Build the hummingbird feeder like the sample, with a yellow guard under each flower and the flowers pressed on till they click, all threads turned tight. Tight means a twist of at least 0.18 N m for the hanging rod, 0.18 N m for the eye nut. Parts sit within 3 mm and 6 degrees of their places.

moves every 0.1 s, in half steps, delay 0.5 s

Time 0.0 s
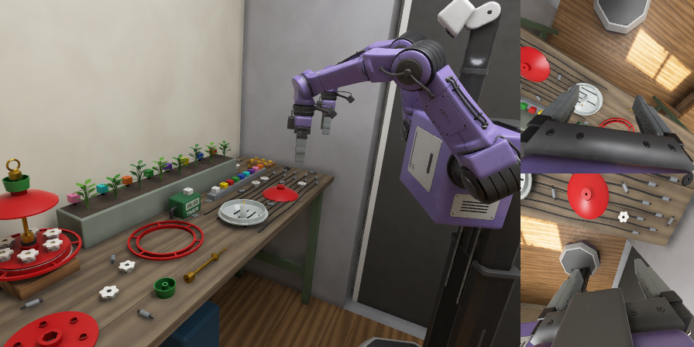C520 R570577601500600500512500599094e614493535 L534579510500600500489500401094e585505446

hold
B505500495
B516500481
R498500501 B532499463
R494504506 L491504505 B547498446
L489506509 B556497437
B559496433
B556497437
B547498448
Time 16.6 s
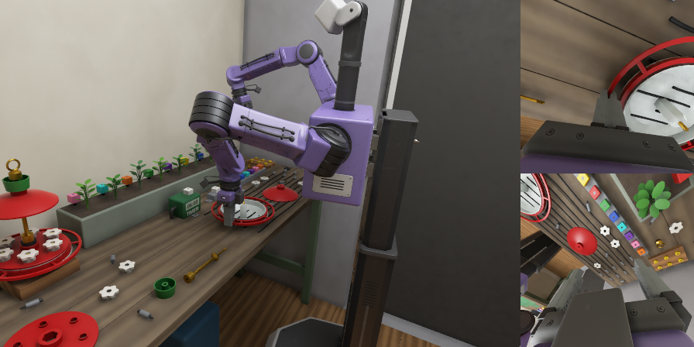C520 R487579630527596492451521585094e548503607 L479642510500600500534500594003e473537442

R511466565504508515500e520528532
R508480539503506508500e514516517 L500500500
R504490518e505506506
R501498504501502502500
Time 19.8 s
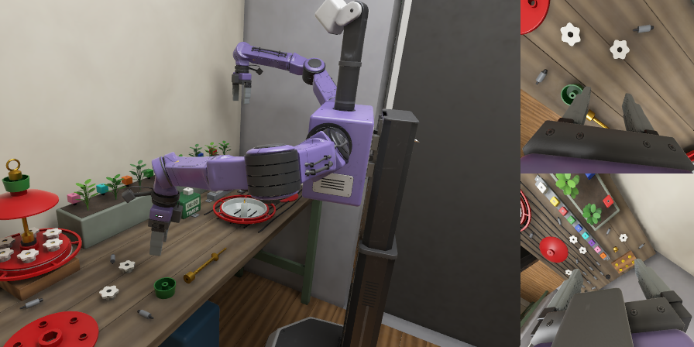C520 R479559658500600500446500584094e557518629 L435628445483598500493499600057e506552392

L424512384496480511500
L423514385496480511500
L423516385495480509500
L430516398495480509500
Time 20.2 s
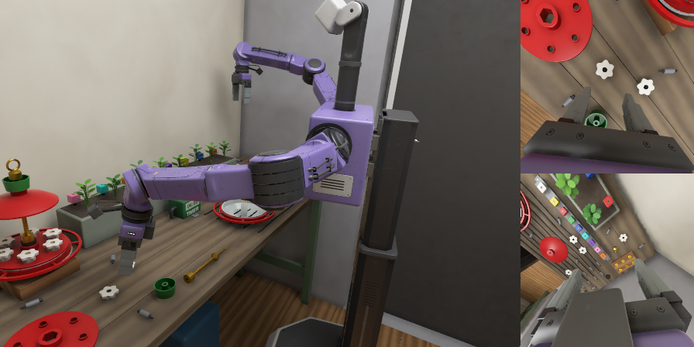C520 R479559658500600500446500584094e557518629 L422629425478597497481499598057e507554391

L443514418495482509500
L461510447496486508500
L479504473
hold
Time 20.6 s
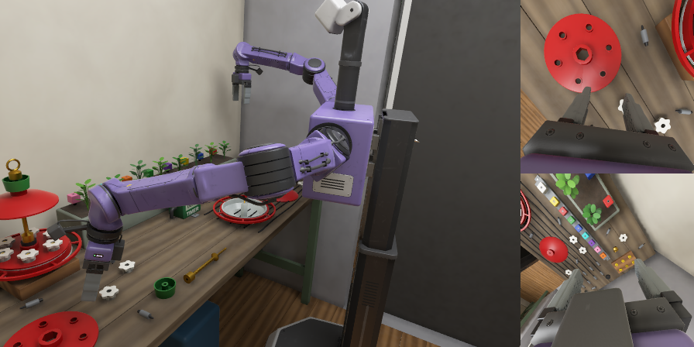C520 R479559657500600500446500584094e557518629 L409631405473596492469499595057e502551395

hold
hold
L499502498
L498508491
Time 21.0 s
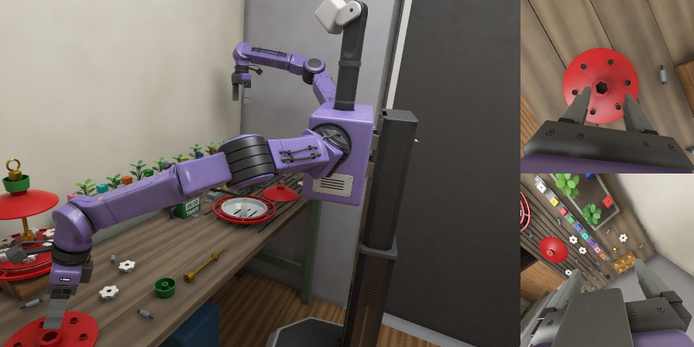C520 R479559658500600500446500584094e557518629 L399634390470594487459500591057e493551401

L496518485
L496538485
L498554491
L499556498
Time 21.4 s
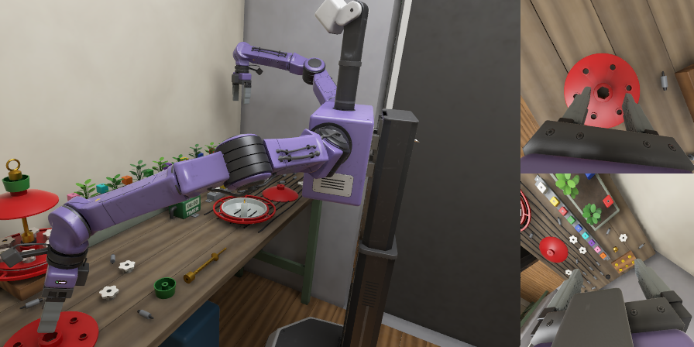C520 R479559658500600500446500584094e557518629 L398634388469594486458500591057e493551402

L500544500
L500524500
L500510500500500500460
L500502500500500500460
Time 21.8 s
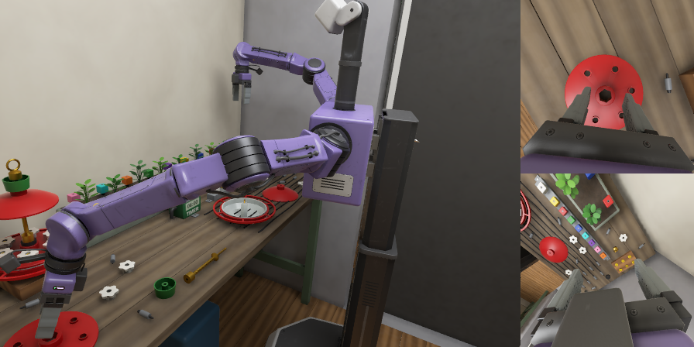C520 R479559658500600500446500584094e557518629 L397637387469594486458500591057e491553403

L500500500498502501460
L500500500498502501490
L500500500500502500490
L502502499500500500490
